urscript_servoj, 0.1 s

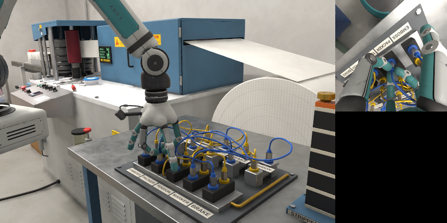R joints 54 22 122 0 35 -36, 320 -353 876, 1 -1 -100, 95 -32 1, 9, tips 0 -11 133, 96 -31 142, 9 10 134, -9 10 134, -97 -31 142. Torso joints 654. Base. Camera -288 -756 1189, 82 50 -26, 51 -86 -3
servoj([0.9388, 0.3824, 2.1370, 0.0055, 0.6112, -0.6207])
rq_move(240)
set_thumb([0.000, -0.011, 0.133])
set_index([0.096, -0.031, 0.142])
set_middle([0.009, 0.010, 0.134])
set_ring([-0.009, 0.010, 0.134])
set_little([-0.097, -0.031, 0.142])
set_torso([0.654])
set_base([0.000, 0.000, 0.0000])

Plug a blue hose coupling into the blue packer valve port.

servoj([0.9369, 0.3844, 2.1376, 0.0044, 0.6107, -0.6187])
rq_move(255)
set_thumb([0.000, -0.012, 0.132])
set_index([0.103, -0.033, 0.137])
set_middle([0.008, 0.011, 0.133])
set_ring([-0.008, 0.011, 0.133])
set_little([-0.103, -0.033, 0.137])
set_base([0.000, 0.000, 0.0006])
